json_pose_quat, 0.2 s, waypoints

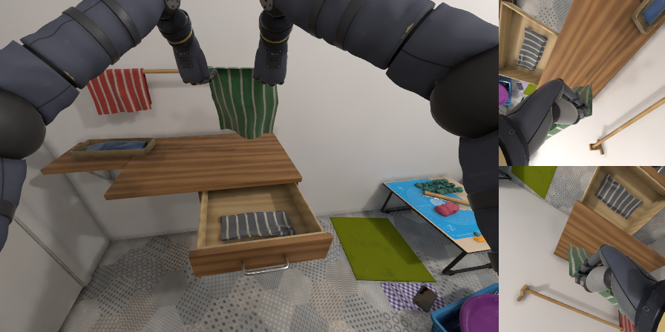R 717 -69 1161, 98 -2 -17, -17 0 -98, 0, tips 14 39 125, 21 48 125, 6 48 126, -12 47 122, -28 49 109. L 742 139 1160, 97 -19 -18, 17 -4 98, 0, tips 16 -42 125, 21 -52 126, 4 -46 125, -13 -47 122, -28 -49 109. Base. Head 0 33. Camera 139 -1 1219, 84 0 -54, 0 -100 0
{"right": {"position": [0.717, -0.069, 1.161], "rotation": [0.450, -0.537, 0.546, -0.459], "gripper": 0.000, "thumb": [0.014, 0.039, 0.125], "index": [0.021, 0.048, 0.125], "middle": [0.006, 0.048, 0.126], "ring": [-0.012, 0.047, 0.122], "little": [-0.028, 0.049, 0.109]}, "left": {"position": [0.742, 0.139, 1.160], "rotation": [0.494, 0.592, 0.487, 0.410], "gripper": 0.000, "thumb": [0.016, -0.042, 0.125], "index": [0.021, -0.052, 0.126], "middle": [0.004, -0.046, 0.125], "ring": [-0.013, -0.047, 0.122], "little": [-0.028, -0.049, 0.109]}, "base": [0.000, 0.000, 0.000], "head": [0.001, 0.575]}

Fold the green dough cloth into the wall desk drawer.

{"right": {"position": [0.718, -0.068, 1.161], "rotation": [0.449, -0.537, 0.547, -0.460], "thumb": [0.020, 0.076, 0.105], "index": [0.019, 0.030, 0.116], "middle": [0.005, 0.037, 0.120], "ring": [-0.012, 0.048, 0.122]}, "left": {"position": [0.741, 0.141, 1.160], "rotation": [0.495, 0.592, 0.487, 0.409], "thumb": [0.020, -0.078, 0.105], "index": [0.019, -0.029, 0.115], "middle": [0.005, -0.037, 0.120]}, "base": [-0.003, 0.000, -0.035]}
